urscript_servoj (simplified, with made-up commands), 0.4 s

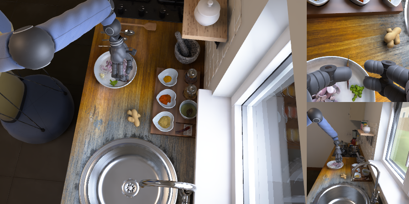R joints 119 5 -127 101 -78 9 -78, 785 -63 989, 22 -42 -88, -30 -89 35, 19, tips 0 -21 159, 15 19 161, -15 20 160. Torso joints 673. Base. Camera 944 -640 2214, -1 35 -94, 100 9 2
servoj([2.0753, 0.0913, -2.2087, 1.7585, -1.3631, 0.1533, -1.3695])
rq_move(224)
set_thumb([0.000, -0.021, 0.159])
set_index([0.015, 0.019, 0.161])
set_middle([-0.015, 0.020, 0.160])
set_torso([0.673])
set_base([0.000, 0.000, 0.0000])

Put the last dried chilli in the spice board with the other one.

servoj([2.1056, -0.0172, -2.3024, 1.7614, -1.2731, 0.2615, -1.2668])
set_index([0.015, 0.019, 0.160])
set_middle([-0.015, 0.020, 0.161])
set_torso([0.674])
set_base([0.000, 0.000, 0.0003])
